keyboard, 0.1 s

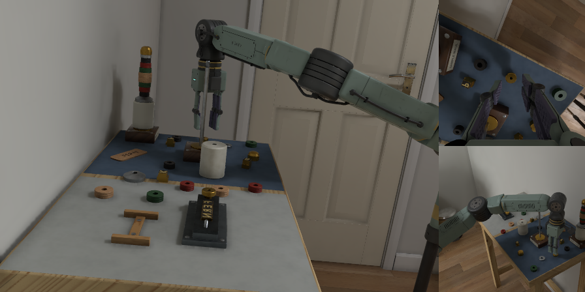R -11 297 1220, 2 100 0, 90 -1 43, 39. Base. Camera 1219, 3 28 96, 100 -9 0

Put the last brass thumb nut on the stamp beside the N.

> f2
